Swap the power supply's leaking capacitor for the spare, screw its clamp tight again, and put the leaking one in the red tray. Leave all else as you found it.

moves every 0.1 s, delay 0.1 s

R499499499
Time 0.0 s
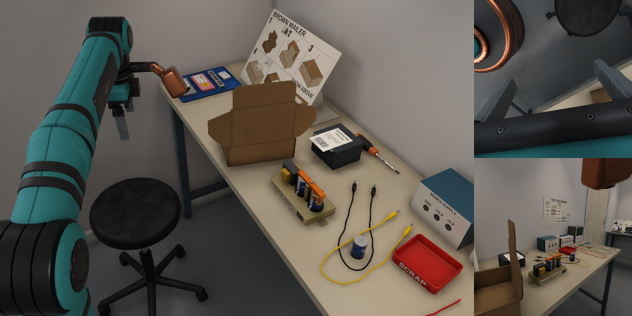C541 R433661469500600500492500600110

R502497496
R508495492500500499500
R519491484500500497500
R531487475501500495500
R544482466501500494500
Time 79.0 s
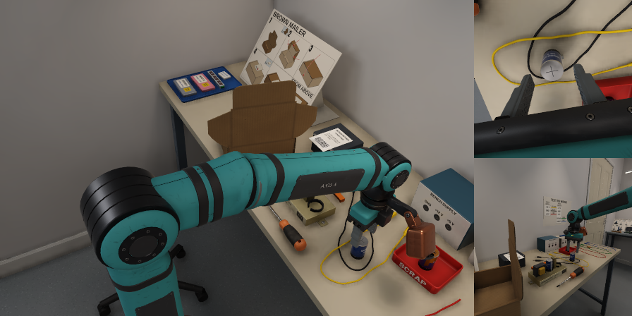C541 R580712418500600500576500565057

R499518499
R499511500
hold
hold
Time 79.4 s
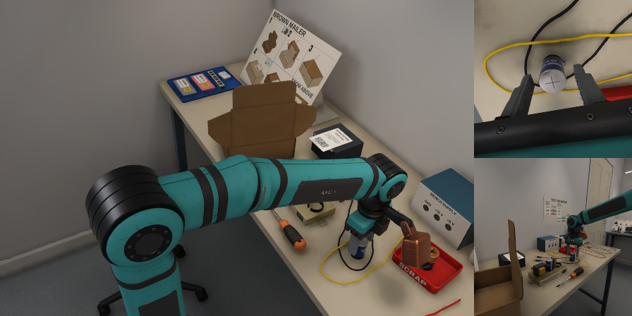C541 R580718418500600500576500565057

R499499499
R499499499500500500460
R500499499500500500460
R500499499500500500460
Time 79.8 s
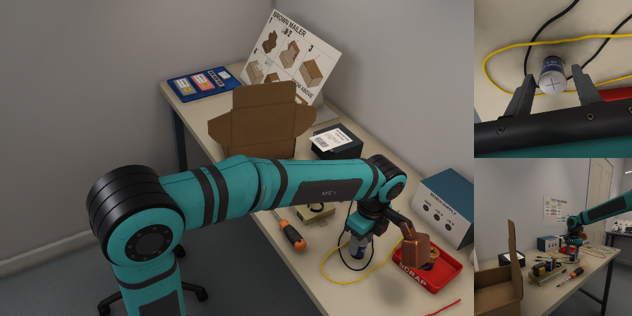C541 R579718418500600500576500565034

R500499500500500499466
hold
hold
R499499499
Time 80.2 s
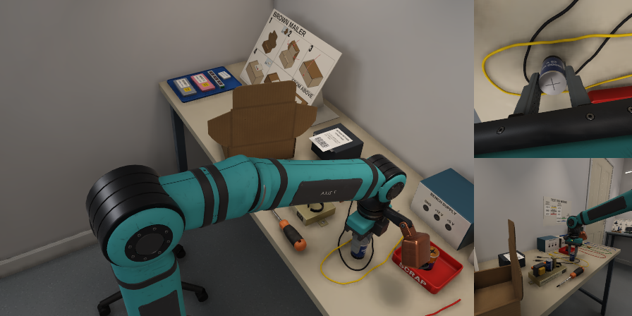C541 R580718418500600500576500565034

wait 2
R499492500
R499483500500499500500
R497469502500494500500
R495460505500485500500
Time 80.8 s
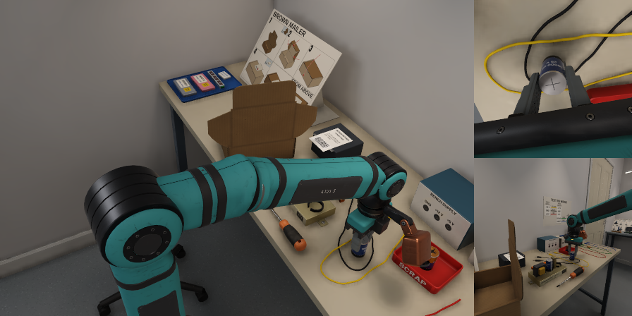C541 R579714418500600500575500566034

R490459512500466500500
R486462519501448500500
R482468525501435500500
R481471526501430500500
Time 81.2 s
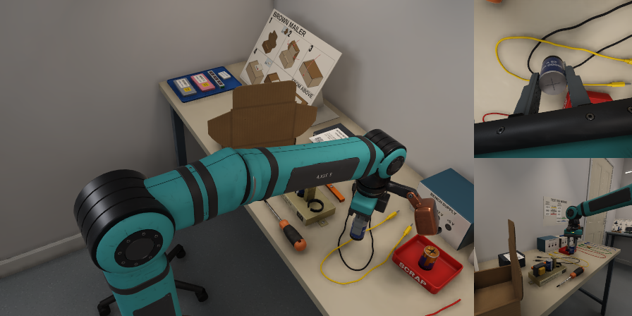C541 R576701424500600500534500594034

R480473527501429500500
R480473527502428500500
R479476528502429501500
R479479529501429501500
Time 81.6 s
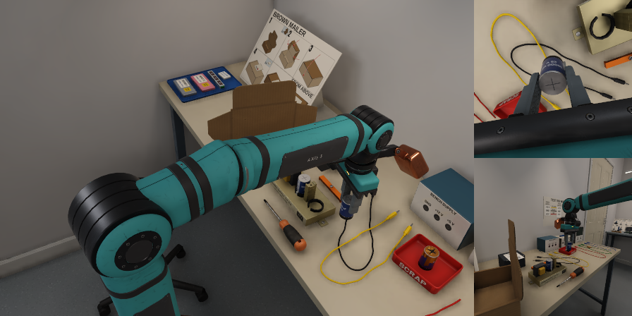C541 R570694432500600501461499592034

R478484530500429502500
R478487531499428501500
R477491532499428501500
R478495533499430501500
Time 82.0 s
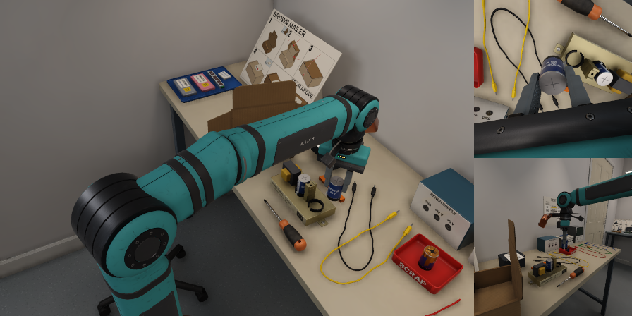C541 R563688442499600499405499532034

R482501529500437500500
R487509523502447500500
R493525514503465499500
R497539506503482500500
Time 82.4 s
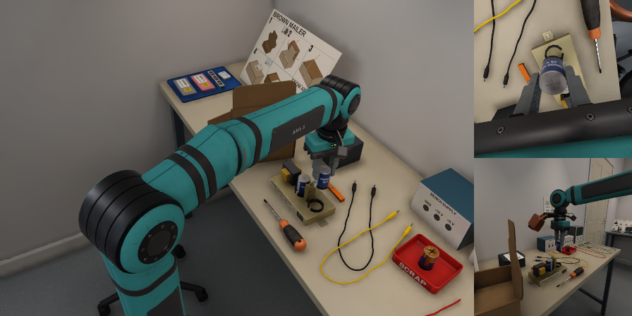C541 R557690452500600499408499462034

R499543501
R499538499
R499528499500500500500
R499521499
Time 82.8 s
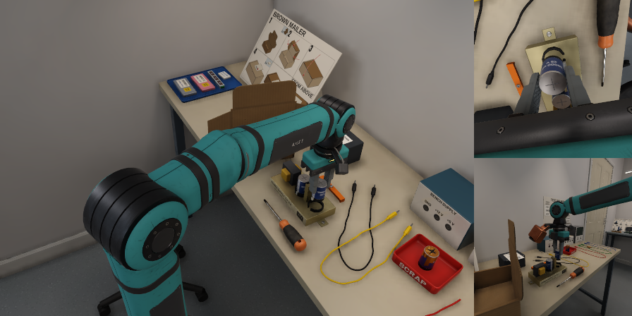C541 R557703453500600500412500453034

R499512499
R499505499
hold
hold
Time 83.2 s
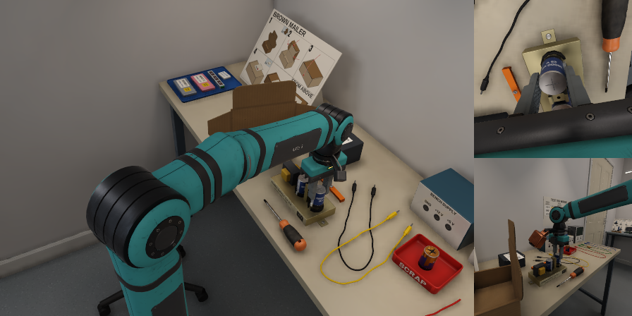C541 R557708453500600500412500453034

hold
R499501499
R498503499
R498506499
R498506498
R499506498
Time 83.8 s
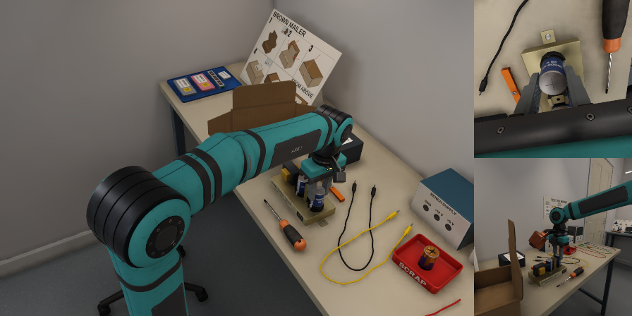C541 R557709453500600500412500453034

R499506498
hold
R499502498
hold
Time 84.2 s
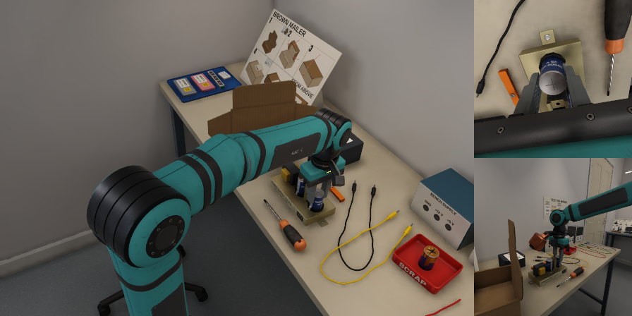C541 R556711453500600501412500453034

hold
R499499499500500500500
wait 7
R499499499500500500518
hold
hold
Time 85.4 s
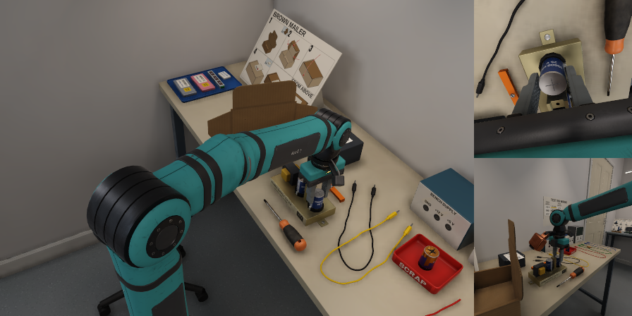C541 R556711453500600501412500453048

hold
R499497499
R499491499
R500483498
R501468499
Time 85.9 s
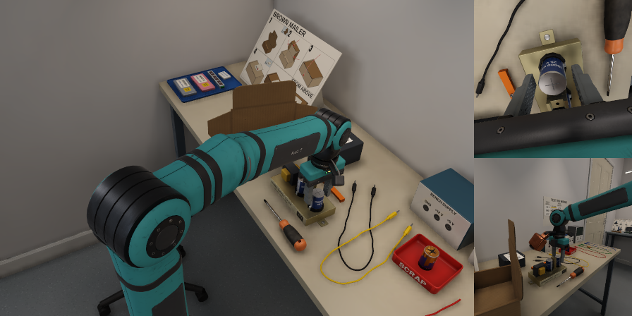C541 R556710453500600501412500453052

R505457502500500499500
R515453510500501498500
R527459519501501497500
R534477527501502497500
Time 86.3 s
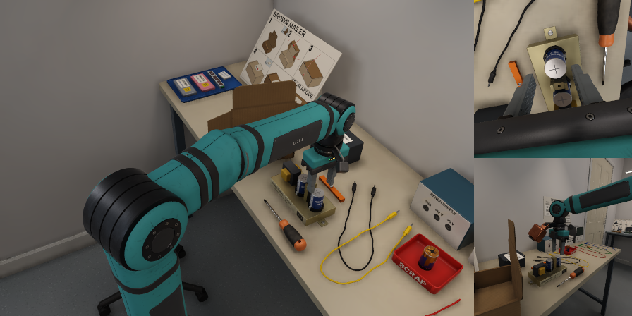C541 R558699454501600501412501453052

R535499530
R530526533500502500500
R524546532499502502500
R517555528499502503500
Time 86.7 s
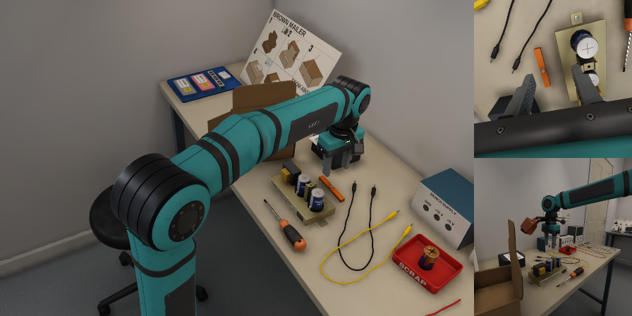C541 R571698465503600501411503455052

R511553520499502502488
R505541510
R501528503
R499515500
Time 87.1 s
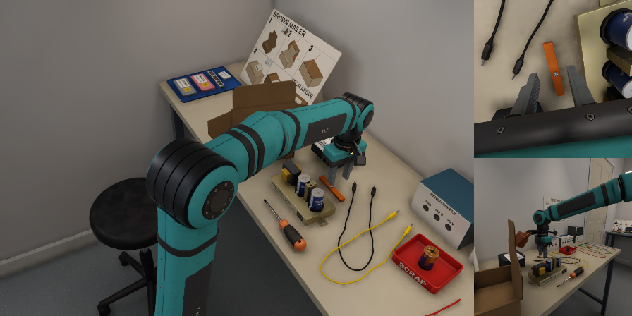C541 R575715472500600500410500457040

hold
hold
hold
hold
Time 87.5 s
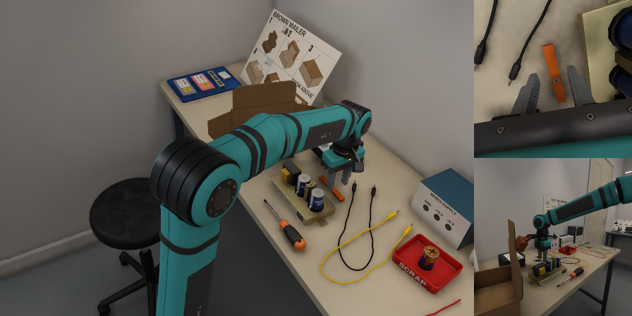C541 R575718472500600500410500457040

hold
R499503499
R499508499500499500500
R499513499
R499515499
R499514500
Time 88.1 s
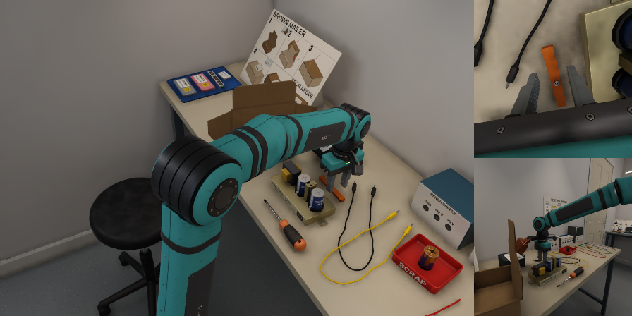C541 R574721472500600500410500456040

R500512500
hold
R499503499
hold
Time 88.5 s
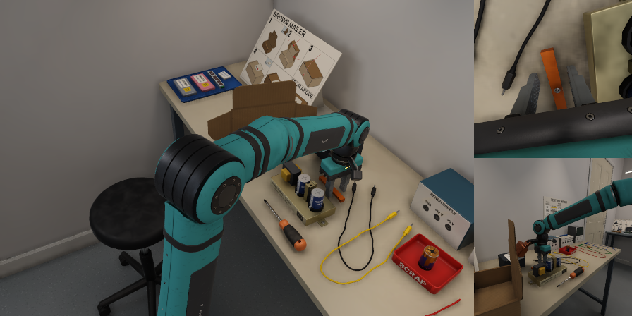C541 R575725472500600500410500456040

R499499499500500500460
hold
hold
hold
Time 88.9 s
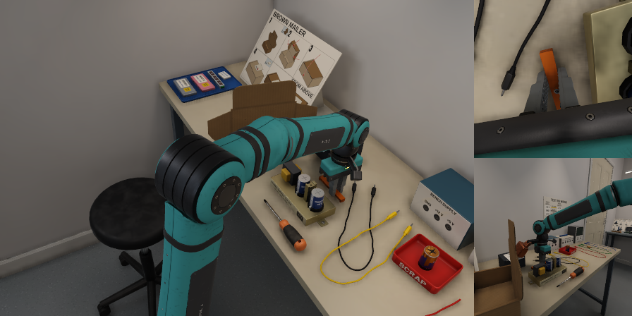C541 R575726472500600500410500456015

hold
hold
R499492499
R499485499
R498471497
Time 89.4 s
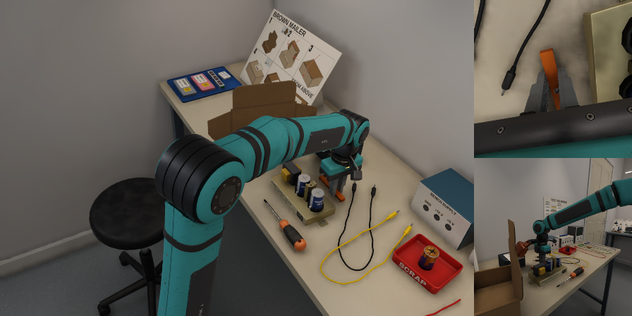C541 R575725472500600500410500456015

R495461495
R489451487499501499500
R481447478498502499500
R475446469497503498500
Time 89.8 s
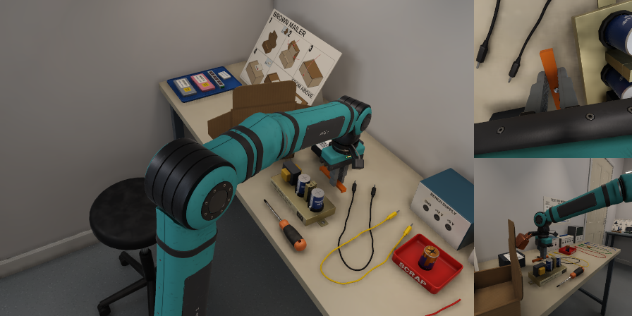C541 R573712470500600499410500457015

R471448465496503498500
R471458467498502499500
R471471473500499501500
R472489482502496502500
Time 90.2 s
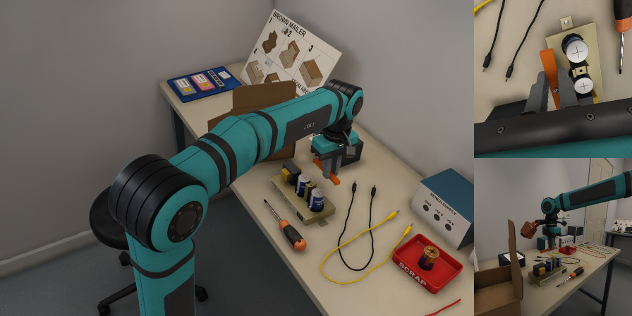C541 R563696459502600496409501459015

R474502489504494503500
R481513495503495502500
R490518498
R496519499
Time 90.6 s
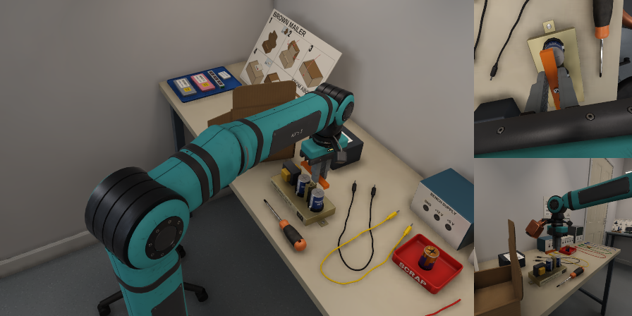C541 R556697456500600500411500454015

R498517500
R499511499
hold
hold
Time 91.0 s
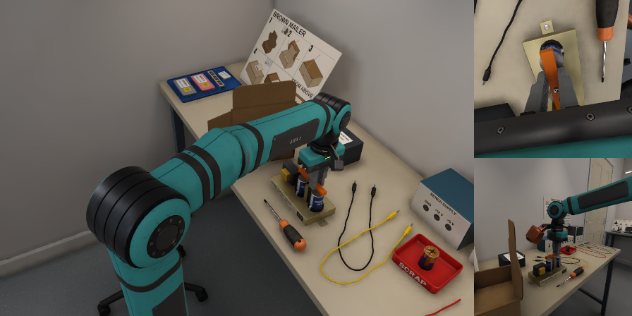C541 R555703456500600500411500454015

hold
R499501499
R498504499
R498507499
R498507499
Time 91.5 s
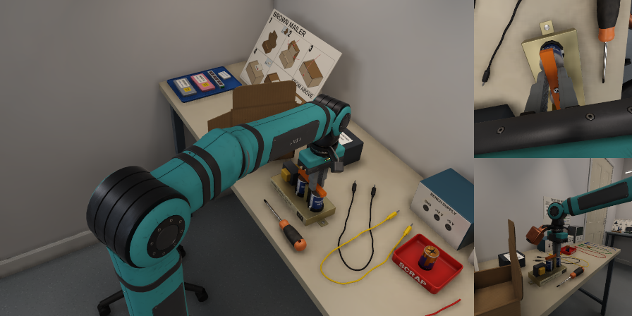C541 R555704456500600500411500454015

hold
R499501498
hold
hold
R499499499500500500519
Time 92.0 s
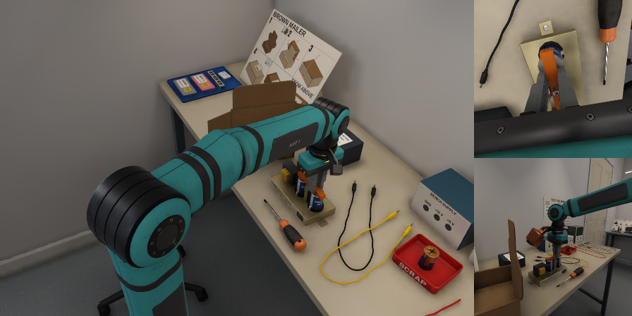C541 R555705456500600500411500454015

hold
R499499499
hold
R500495499
R500489499
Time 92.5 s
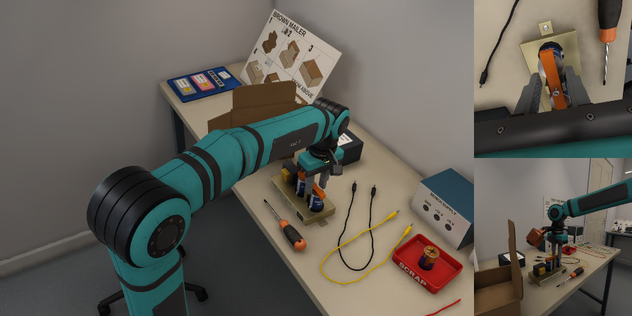C541 R555706456500600500411500454034

R499479498
R498470497
R495469491503501502500
R491477481507502504500
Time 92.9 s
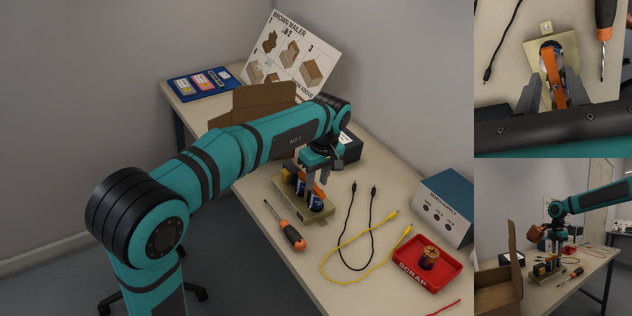C541 R555700456500600500411500454034

R486489468513503508500
R483496456521504511500
R483501450526504512500
R484505448527502512500
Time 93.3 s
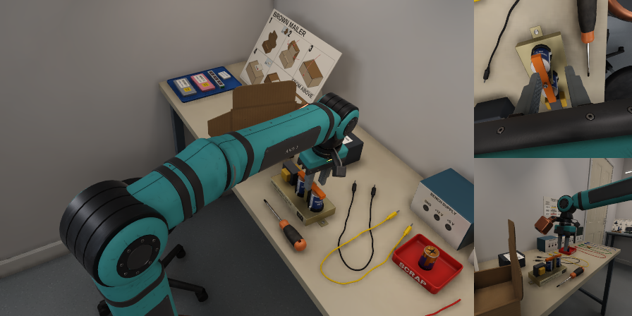C541 R551695447492599513410499456034

R485510448525500511525
R487517451523499510500
R489524453523498510500
R491531464521498509500
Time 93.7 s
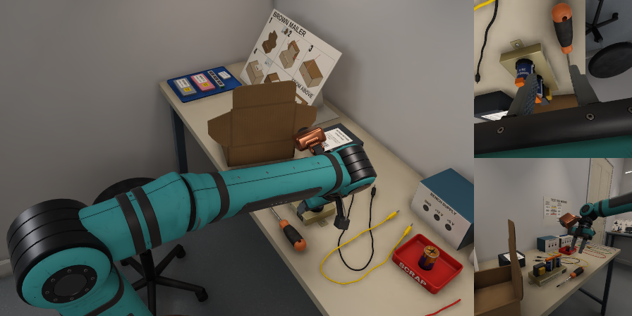C541 R547698430480588543410500457057

R494537478518499509500
R496536491514499507500
R497530498509499505500
R498518500505500503500
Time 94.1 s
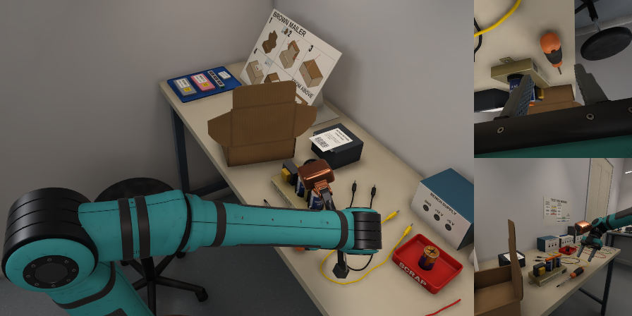C541 R544709420470573561410500456059

hold
hold
R499499499500500500500
hold
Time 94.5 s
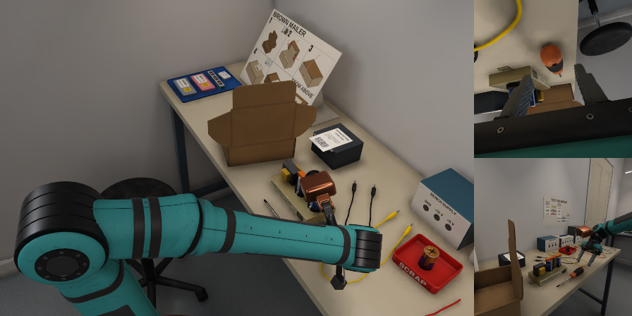C541 R544714420469569565410500456059

hold
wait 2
R499500501
hold
R500500501
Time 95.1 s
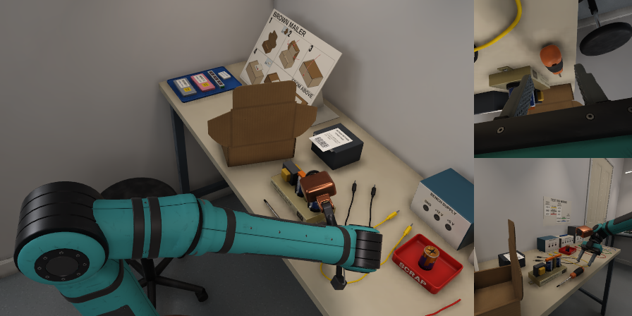C541 R544714420468569565410500456059

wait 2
R499499500
hold
R498501501
R497505504
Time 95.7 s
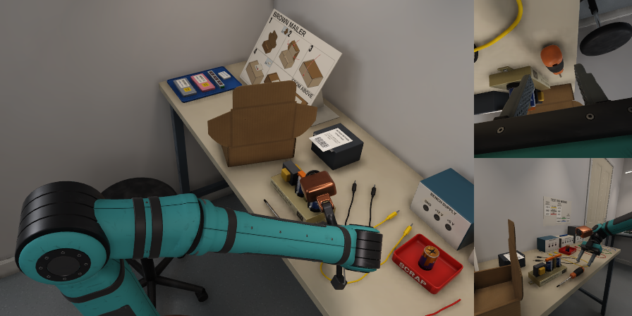C541 R544714420468569565410500456059

R495511508500499500500
R492519513
R491523515
R492521513
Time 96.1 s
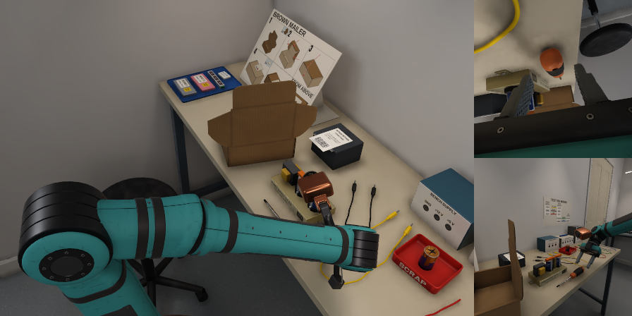C541 R543717423468569564410500455059

R495516508
hold
hold
hold
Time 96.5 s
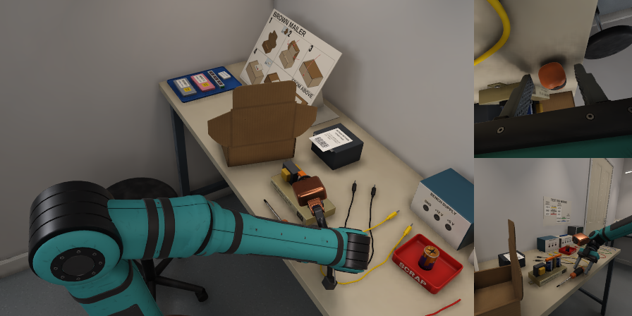C541 R541724426468569564411500455059

R499499500500500500497
hold
R499499500500500500497
R499499500500500499497
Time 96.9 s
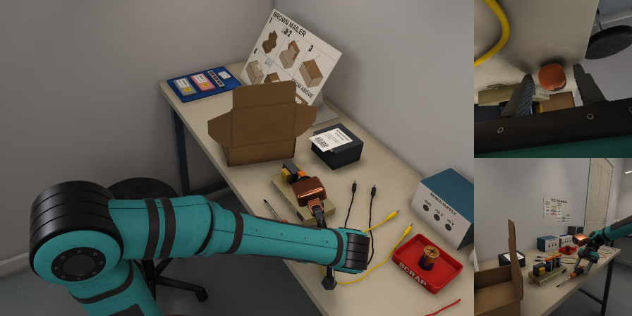C541 R541724426468569564411500455055

hold
R499499500500500500497
hold
R500499500500500500497
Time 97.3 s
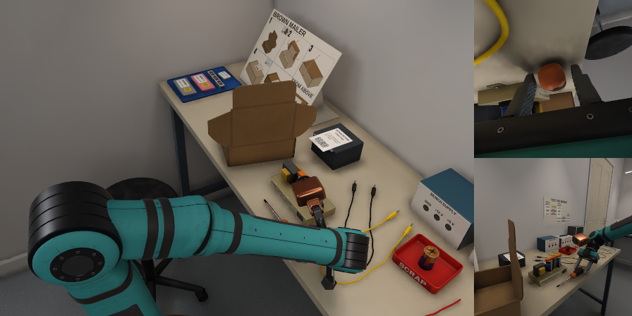C541 R541724426468570564411500455050

hold
R499499500500500500497
hold
R499499499500500500497
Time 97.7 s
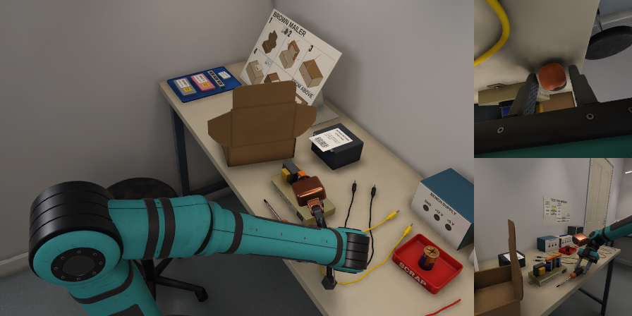C541 R541724426468570564411500455044

hold
R499499499500500500497
hold
R500499500500500500497
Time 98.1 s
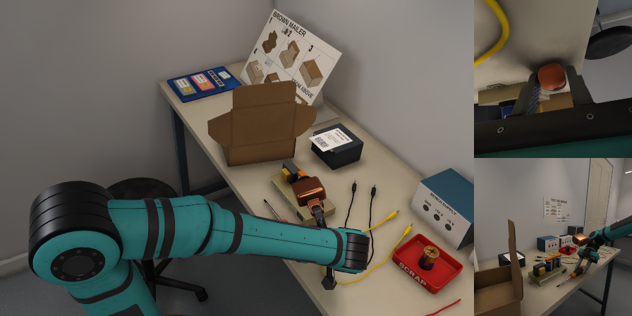C541 R541724426468570564411500455038

hold
R499499500500500499497
R499499500
R499499500500500500497
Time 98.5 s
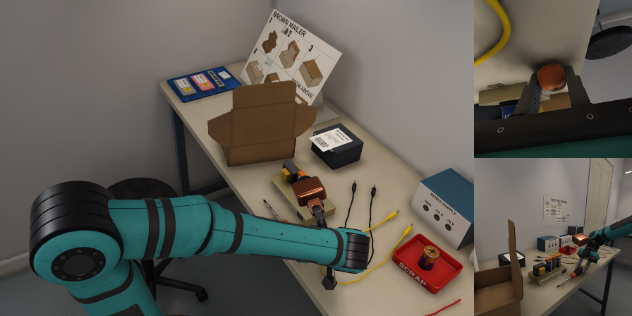C541 R541724426468570564411500455033

hold
hold
hold
hold
R499493500496500497500
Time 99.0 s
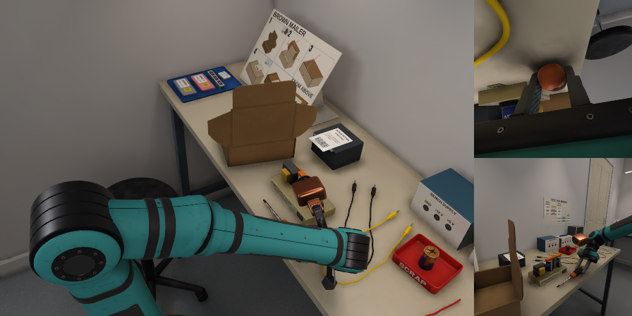C541 R541724426468570564411500455033

R499486501491499495500
R499476504485498491500
R500468508480497489500
R501460514475495486500
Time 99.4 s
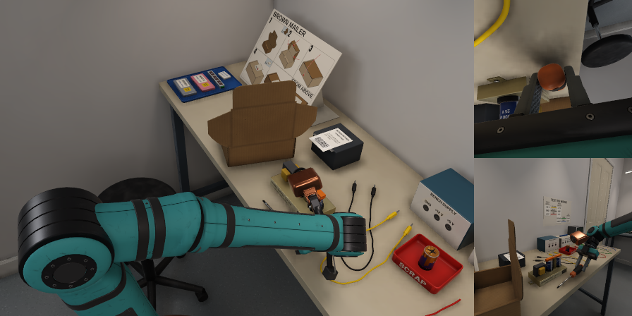C541 R541720427472578555411500454033

R502454519473492484500
R501454525472489483500
R501456530474487482500
R498460533475485482500
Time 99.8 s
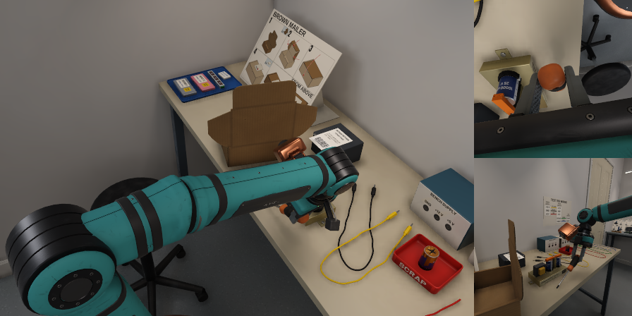C541 R542705434484596525416500445033

R495463536477483481500
R492466537478481480500
R489469538480479479500
R484473537481477478500
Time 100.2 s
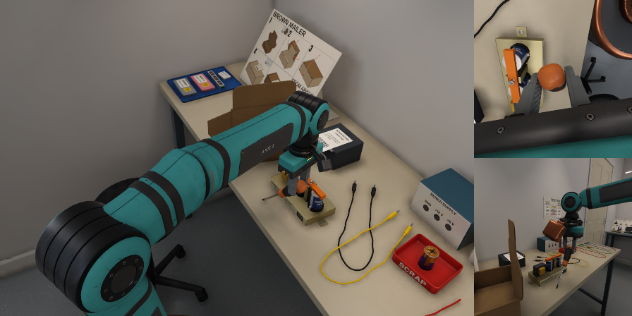C541 R540693446505600496429501429033

R480476537483475477500
R474480535484473475500
R469484532486470473500
R464488526489469473500
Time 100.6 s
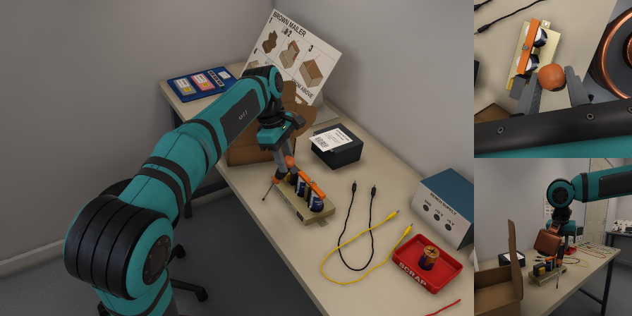C541 R534685458536591482453501412033

R462492519492468473500
R463496511495469476500
R468499505497473479500
R476501501499480485500
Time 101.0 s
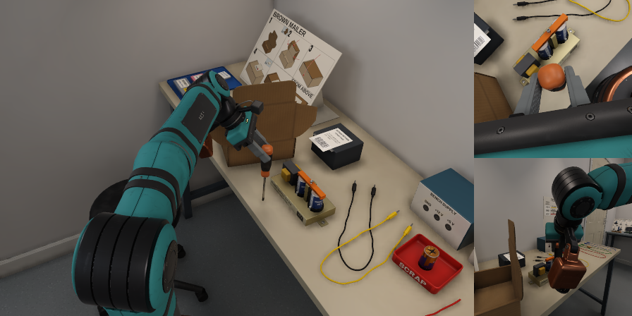C541 R521683465568573493489500401033

R486504499500488492500
R493506498500495501500
R495507499500499512500
R495507499500500521500
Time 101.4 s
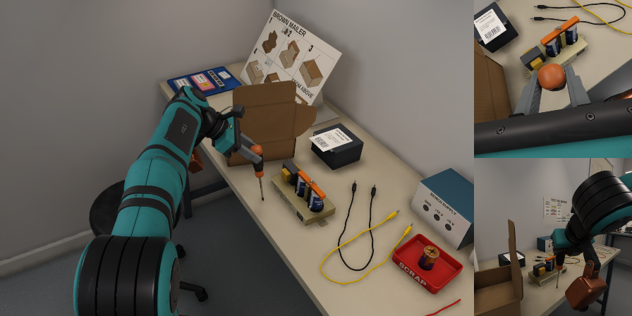C541 R516683465574567503503500400033

R496506499499500527500
R496505499499500530500
R497504500499501531497
R497503500499501532500
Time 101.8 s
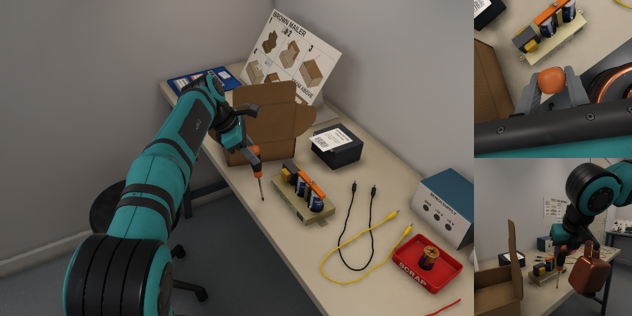C541 R515685465552586502504500400033

R498503499499501532500
R502502500499500529497
R510501500500500525500
R517500500500500520500
